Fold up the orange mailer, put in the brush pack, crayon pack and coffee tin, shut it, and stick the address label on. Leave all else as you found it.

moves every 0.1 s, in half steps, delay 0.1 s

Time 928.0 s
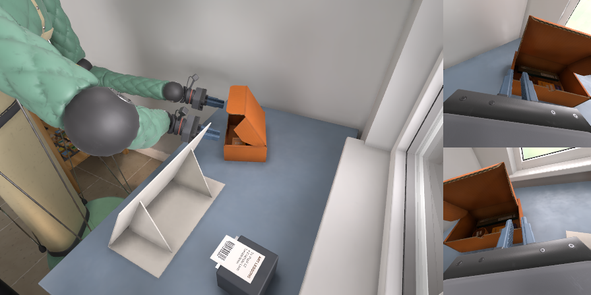C540 R492645444596529493493500400024e445559344 L497646499595530493493499400017e327621549

R488464521481482512506 L508492519513508525506e567470595
R487458528478478517500 L511490523515512530500e590454621
R489460529478478519505 L511492527516512532503
R489458529478478519500e530442503 L511494527516512534500
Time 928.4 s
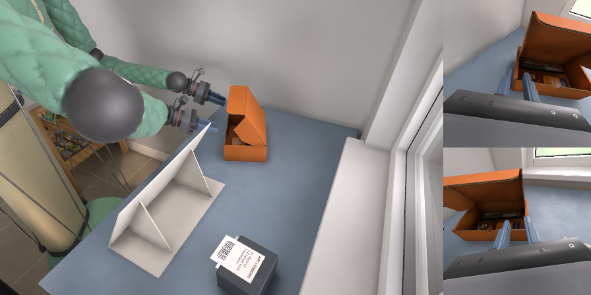C540 R490638449592538502508486401034e451549343 L499644504587548491486508401026e341612571

R487458528478478517505e531440507 L509494523518514534504
R487458524480478516500e531436509 L510492519517516530500
R487458524480478516506 L512492517517520528505
R487456526478478517500 L515492512515522526500
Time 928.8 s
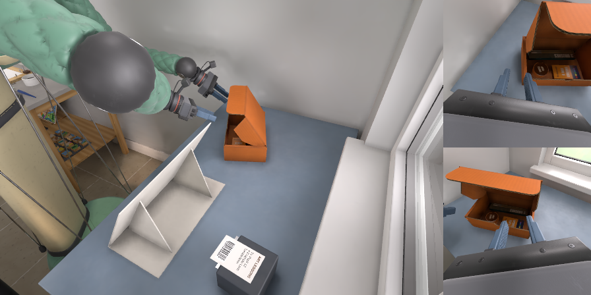C540 R488629455586551509527472408045e458535344 L502644509573568490472516405035e359600588

R487458528478478519504 L517494510515526525506
R491460527478478519500e529430523 L519496506515528523500
R496464523478478517503e529426525 L521496504512528521505
R504466520478478517500e527424525 L520496502512532521500
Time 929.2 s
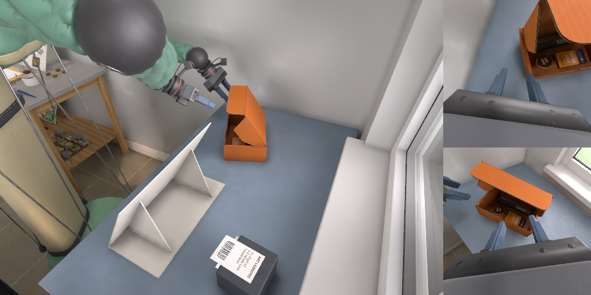C540 R486621461576563513546461420052e464520349 L507643511558580485451519415046e375589596

R512472517478478517500 L518498502512532519505
R522474514478478519500 L520496500510532515500
R529480511478478519500 L520498496508534515505
R537484508478478517500 L520498496506536513500
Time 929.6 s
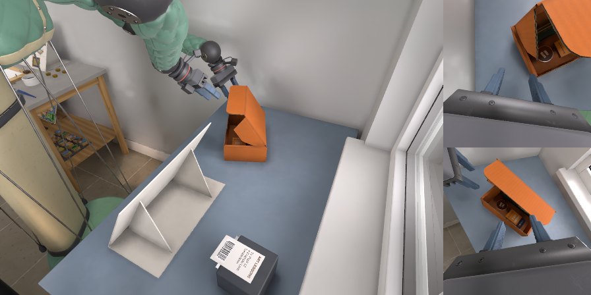C540 R491616465565575514564456437052e468504354 L511644511542588479429518432056e387580598

R543486505478478517500e511450525 L520498496503534512504
R545486507478478519500e506472515 L517498494503534512500
R545486507478478519500e506480519 L517498490501536510504
R545488505478478517500e510470533 L517498490499536508500e548488477
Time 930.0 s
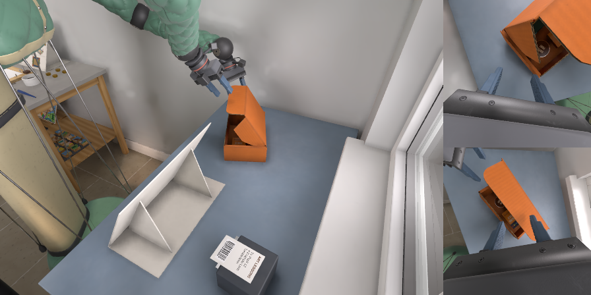C540 R502614467552585510579457457052e470495358 L516644510528592471412512454064e397576597

R545488505480478516500e511464545 L515500490497536508503e545486471
R545484507480478516500e509476541 L515496492497536506500e547486467
R543490505478478517500e508504533 L513502490497538506504
R545486505478478517500e508502539 L515498488495536507500
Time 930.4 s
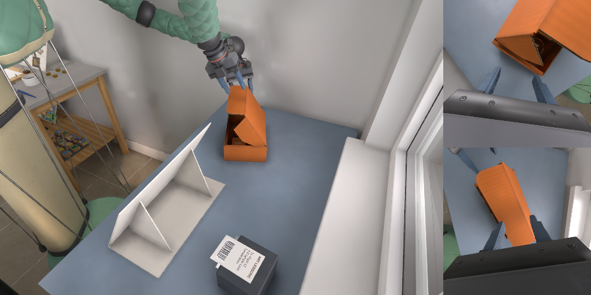C540 R512612469540592503590462478052e471489364 L520645508513592463402506480071e405573593

R543488503480480516500e508492551 L517498488495536509503
R525492503487488510500 L515500488497536508500
L513500490497534506500e551498448
L509494493498522502500e535490458
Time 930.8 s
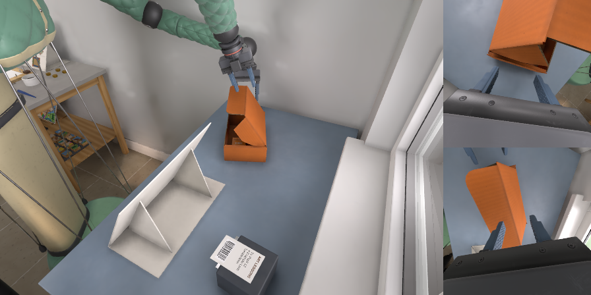C540 R518611470532595497594468490052e472486370 L524646506496590458400500509074e414572587

hold
L496498498500500500500
R498494498 L498494500
hold
